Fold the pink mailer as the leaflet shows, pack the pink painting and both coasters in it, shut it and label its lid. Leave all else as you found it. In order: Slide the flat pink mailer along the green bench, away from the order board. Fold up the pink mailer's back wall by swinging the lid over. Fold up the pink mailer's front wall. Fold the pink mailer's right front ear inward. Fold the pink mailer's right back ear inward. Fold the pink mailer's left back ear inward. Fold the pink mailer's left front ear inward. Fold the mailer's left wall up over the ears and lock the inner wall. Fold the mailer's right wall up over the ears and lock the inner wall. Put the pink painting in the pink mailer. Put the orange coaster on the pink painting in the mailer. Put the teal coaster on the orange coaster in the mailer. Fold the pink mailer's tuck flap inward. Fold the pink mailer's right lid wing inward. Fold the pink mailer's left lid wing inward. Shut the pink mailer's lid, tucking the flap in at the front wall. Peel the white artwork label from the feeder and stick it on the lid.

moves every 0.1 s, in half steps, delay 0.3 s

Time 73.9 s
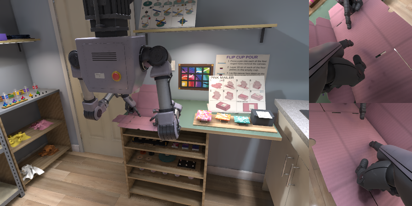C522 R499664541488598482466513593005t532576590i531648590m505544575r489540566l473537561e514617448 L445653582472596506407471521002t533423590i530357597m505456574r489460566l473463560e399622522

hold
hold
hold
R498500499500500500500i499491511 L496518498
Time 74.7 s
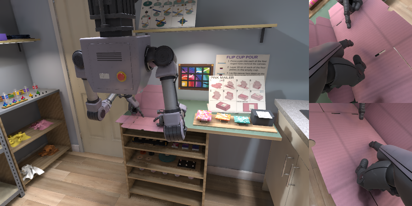C522 R503664539487598484466511594004t532576590i531646593m505543574r489540566l473537561e519616445 L449654580472596506407471522002t533423590i530357597m505456574r489460566l473463560e403622520

R499468506480500491500 L490524501i500503504
R499456502483500493500i499494506 L493520501i499507508
R497454494493498496500i500501500 Li499508510
R491476479509494500500i501506494 Li499509511
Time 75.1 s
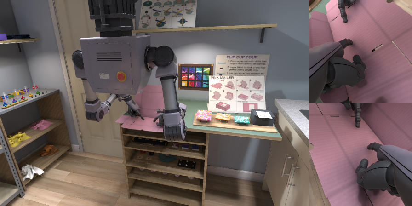C522 R503662539488598482467513593002t532576590i530641599m505543574r489540566l473537561e519617447 L448660580473596506406472521003t533423590i531353592m505456574r489460566l473463560e401622518

R483506461521490503500i501506494 L496512498i499509511
R478526445528490504500i501504495
R475532436528490506500
R471530423526494507500 Li499509511
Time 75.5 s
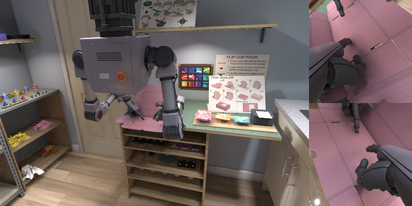C522 R502654538490597478466517592001t532576590i530639602m505543574r489540566l473537561e518618448 L447661580475597506406475521004t533423590i531352590m505456574r489460566l473463560e399622519

R469526415522496510500
R465526415515494515500
R467532423509492521500
R469542440508490527500
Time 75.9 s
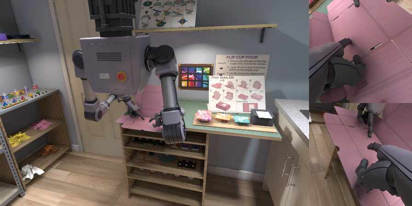C522 R497660526488599497459498591003t532576590i530643597m505543574r489540566l473537561e516607427 L447661580476597505405475521004t533423590i531352591m505456574r489460566l473463560e399622519

R476552457510490533500
R484558484511494534500
R488564500512496532500
R493556517511498526500
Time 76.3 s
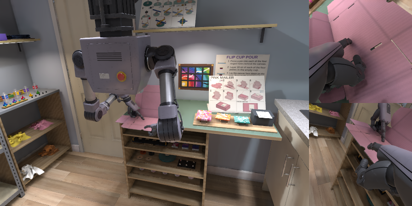C522 R489667510473596504456484588003t532576590i530643597m505543574r489540566l473537561e510597414 L447661580476597505405475521004t533423590i531352591m505456574r489460566l473463560e399622519

R496540528507498520500
R501516539505498512500
R503498545
R503492529
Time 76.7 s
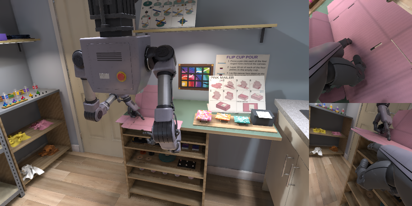C522 R485679509451587511459466585003t532576590i530643597m505543574r489540566l473537561e506603422 L447661580476597505405475521004t533423590i531352591m505456574r489460566l473463560e399622519

hold
R500498500i500501499
Ri500502498
Ri500502497 L495512497501500510500
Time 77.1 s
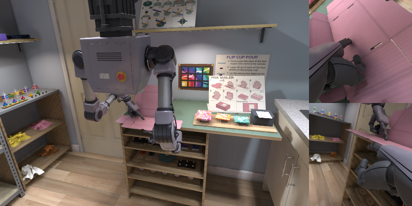C522 R485681517447584512460462583002t532576590i530642598m505543574r489540566l473537561e507609429 L448661580476597506405475521004t533423590i531352591m505456574r489460566l473463560e399622519

Ri500502498 L492518498499500506500
L487522500495500504500
L484526500495500502500
L482526499495500502500i499509511
Ri501503496 L482526499495500502500i499509511
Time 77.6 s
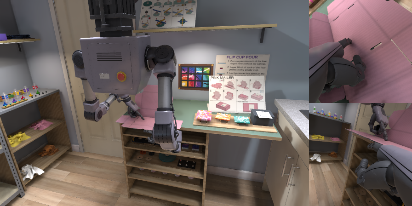C522 R485680517447584513460462583003t532576590i530644596m505543574r489540566l473537561e507609429 L447661580477597504405477521004t533423590i531352591m505456574r489460566l473463560e398622519

Ri501503495 L484526500495500502500i499509511
L487520500498500504500i499508511
Ri501503495
Li499508511
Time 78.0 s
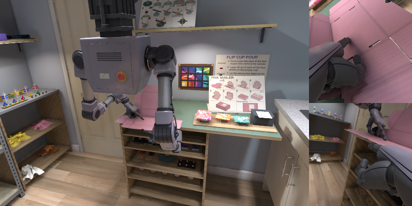C522 R485680517447584512460462583004t532576590i531645595m505543574r489540566l473537561e507609429 L446664580483599498404484521005t533423590i531349587m505456574r489460566l473463560e394621521

hold
R498498499 L492516498
R499484497i501503495 L492518498
R497470496498500499500 L492522498
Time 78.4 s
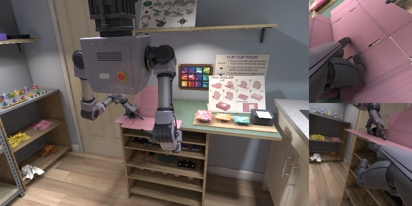C522 R485680517447584512460462583004t532576590i531647593m505543574r489540566l473537561e507608429 L445665581486599497403487521005t533423590i531349587m505456574r489460566l473463560e393621522

R499464497 L492526498
R501462503 L490528497
R503462506500500500500i501504495
R505460512498500499500i501504495 L490528497
